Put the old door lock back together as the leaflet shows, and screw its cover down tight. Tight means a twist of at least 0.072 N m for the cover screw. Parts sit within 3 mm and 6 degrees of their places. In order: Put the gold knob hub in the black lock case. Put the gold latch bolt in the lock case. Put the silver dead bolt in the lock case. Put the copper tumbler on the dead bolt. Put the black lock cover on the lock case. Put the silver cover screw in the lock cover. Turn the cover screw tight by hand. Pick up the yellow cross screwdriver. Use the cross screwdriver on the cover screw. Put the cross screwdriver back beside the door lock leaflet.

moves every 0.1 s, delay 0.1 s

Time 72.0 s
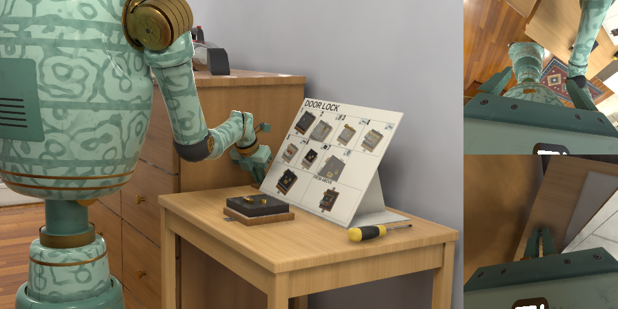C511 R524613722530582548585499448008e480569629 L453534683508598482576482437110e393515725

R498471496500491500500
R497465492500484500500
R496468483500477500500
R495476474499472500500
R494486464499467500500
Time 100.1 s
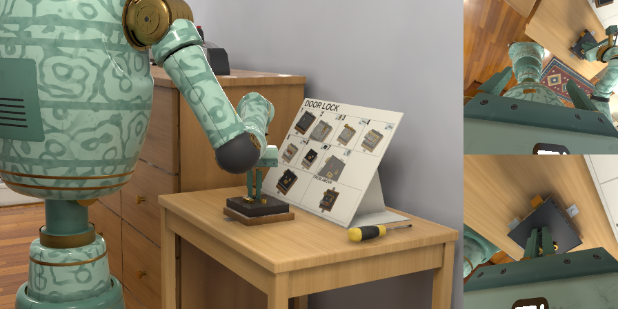C511 R517607647501600500598499482008e504565577 L453534683508598482576482437110e393515725

R499500501500555500500
R499500501500554500500e490507504
R499499501501554500500
R499499501501554500500e488507504
R499499501501555500500
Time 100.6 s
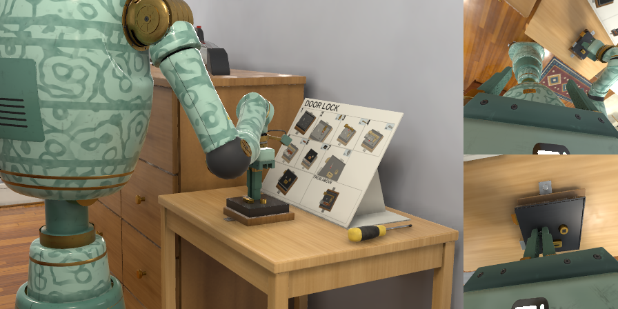C511 R517607647501600499536499407008e499569579 L453534683508598482576482437110e393515725

R499499501501555500500e488507505
R499499501501554501500
R499499501501551501500e487506506
R499499501500532500500
hold
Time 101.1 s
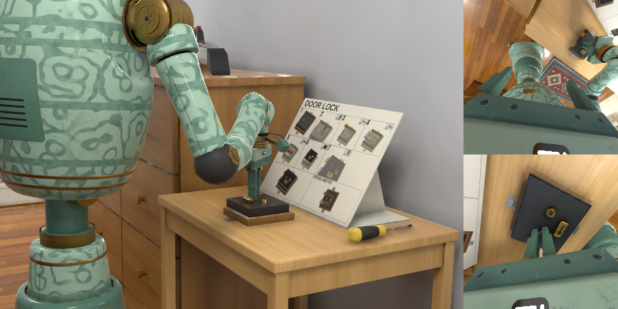C511 R517607647501600499450500413008e493571581 L453534683508598482576482437110e393515725

hold
hold
R499499501501499500510
R499499501501494500504
R500499500500476500500
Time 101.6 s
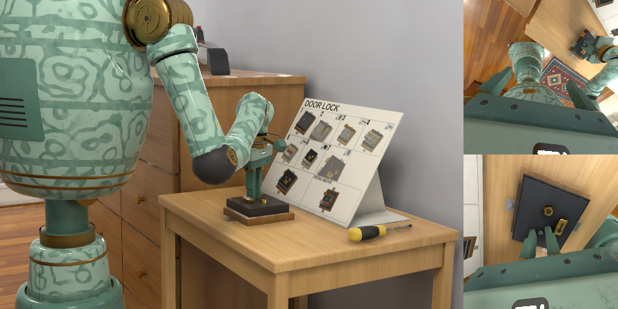C511 R516607647501600500452501412012e493571581 L453534683508598482576482437110e393515725

R500500499500456500500e510495496
R501500499500448500500
R500499499500446500500e511494496
R500499500500446500500
R500500500500446500500e510494497
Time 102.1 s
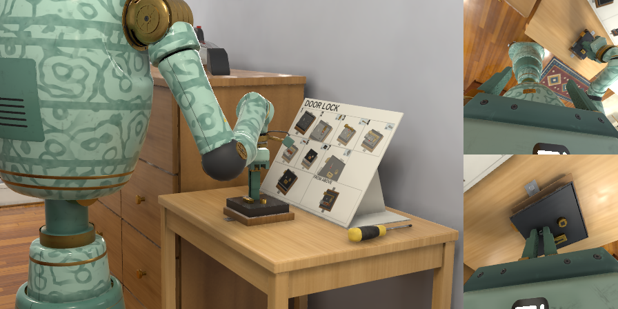C511 R516607647501600500532500405012e498569579 L453534683508598482576482437110e393515725

R500500500500446500500
R499499500500446500500e508495497
R499499499500446500500
R500500499500447500500e508495497
R500500500500446500500
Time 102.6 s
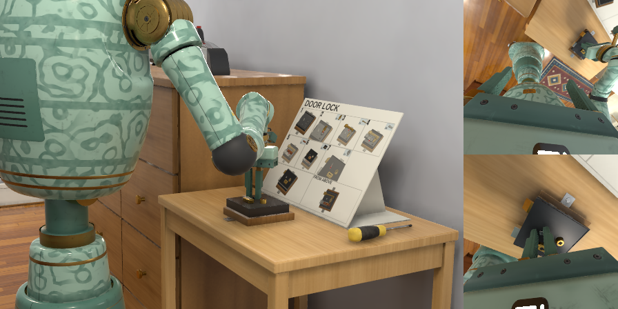C511 R516607647501600500598499478012e504566577 L453534683508598482576482437110e393515725

R500500500500446500500e507495498
R500499499500446500500
R500499499500446500500e506496498
R500499500500446500500
R500500500500446500500e505496499
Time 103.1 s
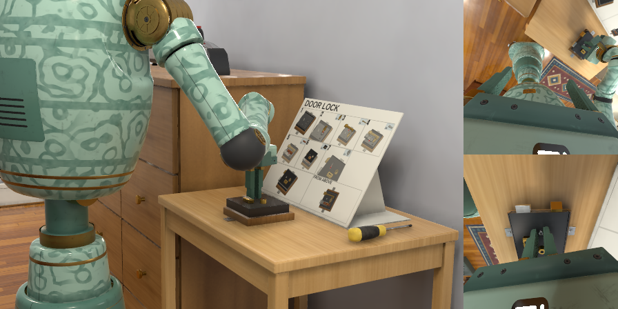C511 R516607647501600499570500572012e508563576 L453534683508598482576482437110e393515725

R500500500501446500500
R500500500501446500500e505496498
R500499500500446500500
R499499500500447500500e505496499
R500499499500447500500
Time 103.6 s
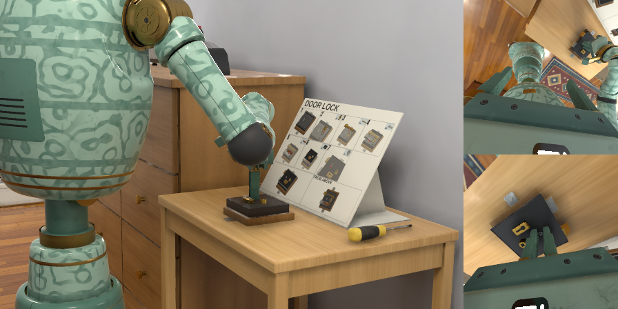C511 R517607647501600499475501597012e511560576 L453534683508598482576482437110e393515725

R499500499500446500500e504496498
R500500500501446500500
R500499500501446500500e505496499
R500499500500446500500
R499500500500446500488e504496500
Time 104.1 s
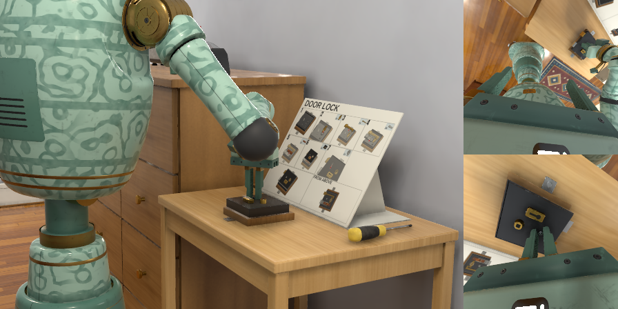C511 R516607647501600500402501520012e515557575 L453534683508598482576482437110e393515725

R500500500500446500500
R499500499500450500500e503497499
R499500499500468500500
R499500499500491500500
R499500500500520501500
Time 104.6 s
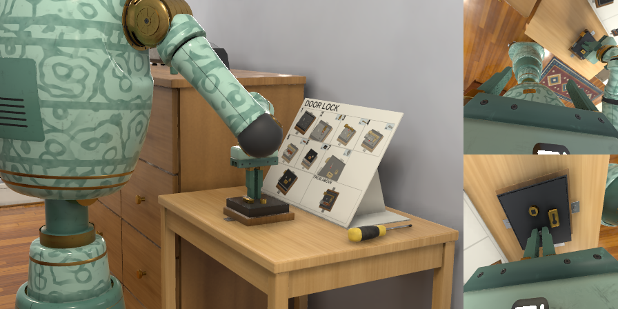C511 R516607647501600500412501453008e516556575 L453534683508598482576482437110e393515725

R499500500500542501500e496504500
R499500500500553500500
R499500500500554500500e494505500
R499500499500554500500
R499500499500554500500e493506500
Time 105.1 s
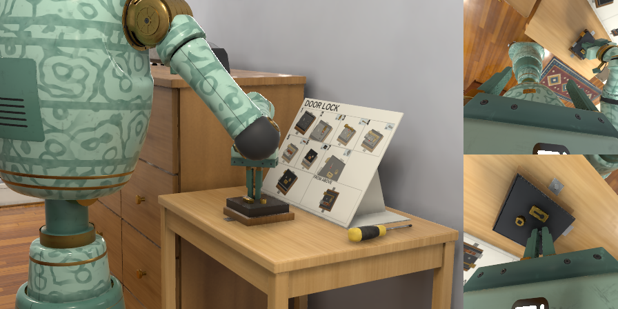C511 R517607647501600500410501543008e514558575 L453534683508598482576482437110e393515725

R499500500500554500500
R499500500500554500500e494506501
R499500500500555500500
R499500500500555500500e493505501
R499500500500554501500
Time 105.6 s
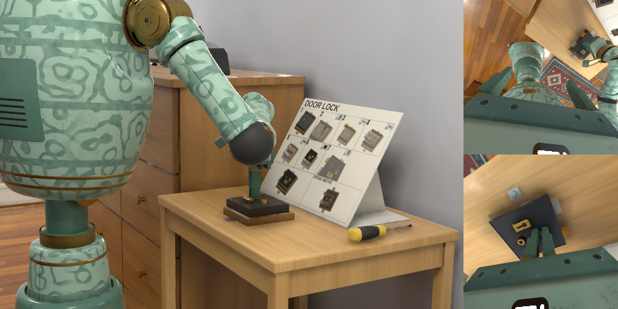C511 R517607647501600500490500600008e511560576 L453534683508598482576482437110e393515725

R498500500500554501500e492506502
R498500500500554500500
R499500500500554500500e492506502
R499500500500554501500
R499500501500555500500e492506502
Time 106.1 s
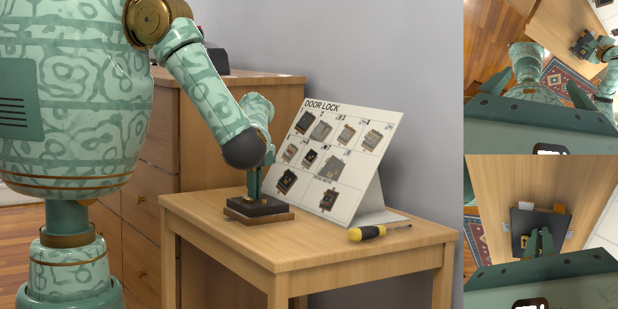C511 R517607647501600500573500568008e508562576 L453534683508598482576482437110e393515725

R499500501500555500500
R499500501501554500500e491507502
R499500501501554500500
R499500501501554500500e490507503
R499500501501554500500
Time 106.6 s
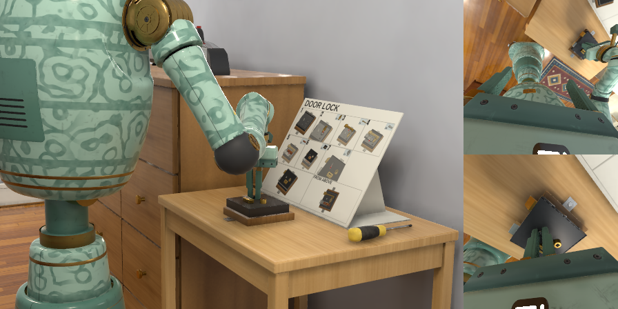C511 R517607647501600499596499472008e505565577 L453534683508598482576482437110e393515725

R499500501501555500500e489506504
R499500501500555501500
R499500501501554501500e488507505
R499500501501554500500
R499500501500555500500e487507505
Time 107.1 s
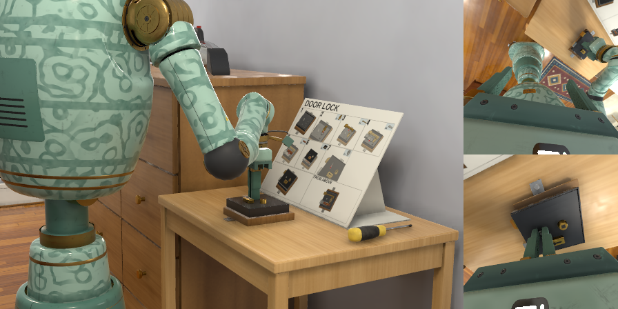C511 R516607647501600500516499401008e498569579 L453534683508598482576482437110e393515725

R499500501500554500500
R499500501501550500500e486507506
R499500501501532500500
hold
hold
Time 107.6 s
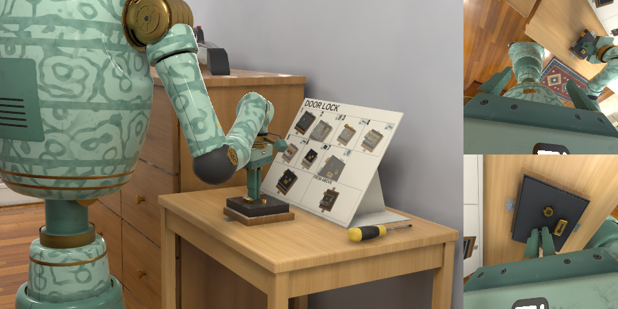C511 R516607647501600499449500414008e494571581 L453534683508598482576482437110e393515725

hold
R499500500500499500510
R499499500500494500504
R500499500500475500500
R501499500500456500500e510495496
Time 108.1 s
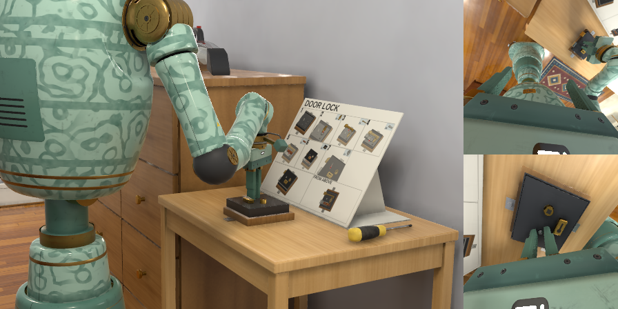C511 R516607647501600499464500407012e495571581 L453534683508598482576482437110e393515725

R501500500500448500500
R500500500500446500500e510494495
R500499500500446500500
R499499499500446500500e509495496
R500499499500446500500
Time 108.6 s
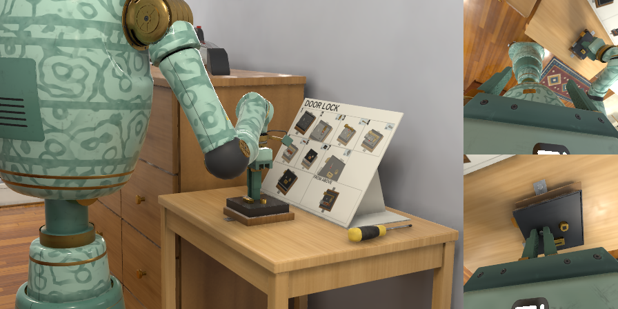C511 R516607647501600500560499420012e501568578 L453534683508598482576482437110e393515725

R500500500500447501500e508495497
R500500500500446500500
R499500500500446500500e508495497
R500499499500446500500
R500499500500446500500e507495498
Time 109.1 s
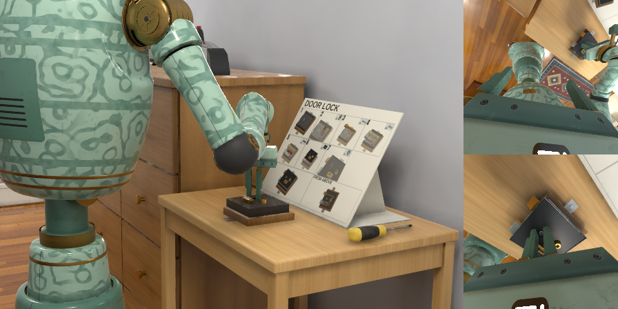C511 R516607647501600500600499508012e506564577 L453534683508598482576482437110e393515725

R500500500500446500500
R500500500500446500500e506496498
R500499499500446500500
R500499500500446500500e506496498
R500500500501447500500
